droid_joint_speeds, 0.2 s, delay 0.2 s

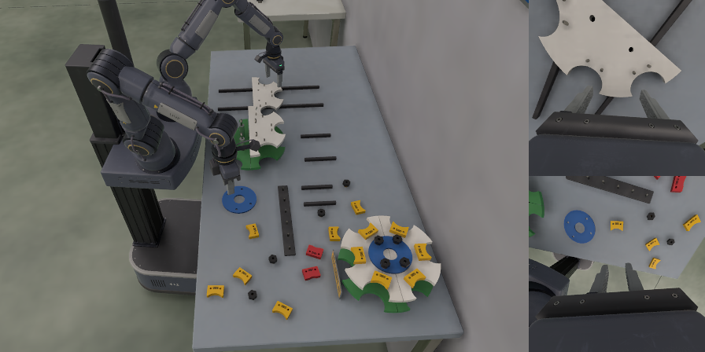R joints 7 4 -12 105 -20 66 -38, 365 -375 1092, 0 0 -100, 44 -90 0, 30. L joints 25 39 -14 88 -10 43 9, 443 477 888, 0 0 -100, -61 79 0, 86. Torso joints 574. Base. Camera 550 -1183 2036, -6 67 -74, 100 8 -1

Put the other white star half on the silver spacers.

[0.00, 0.00, 0.00, 0.00, 0.00, 0.00, 0.00, 0.73, 0.01, 0.04, 0.00, -0.01, 0.00, -0.03, 0.00, 0.22, 0.000, 0.000, 0.000, 0.00]
